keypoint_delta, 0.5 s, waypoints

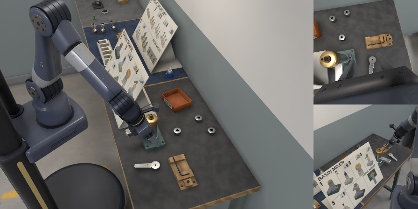R -16 843 700, 46 88 7, 39 -13 -91, 66. Base. Camera 1870, 0 69 72, 100 1 0

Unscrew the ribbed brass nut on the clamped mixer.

R515485529423518485503507559 B500500500
